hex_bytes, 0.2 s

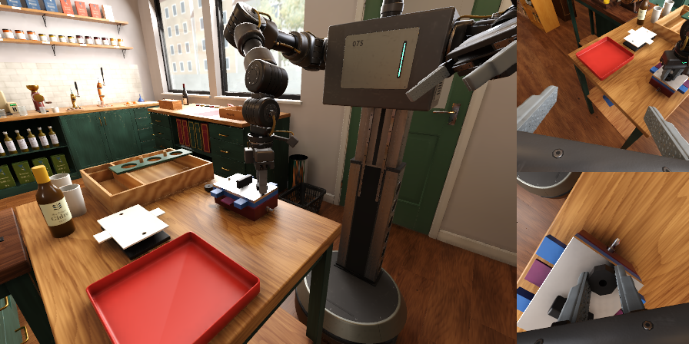R 4 293 605, 0 100 0, 15 0 -99, 30. L 284 22 388, -80 58 -13, -1 21 98, 110. Camera 382, -1 38 92, 100 2 0

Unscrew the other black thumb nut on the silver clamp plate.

8008008008018008ABA1C800800800800800800000
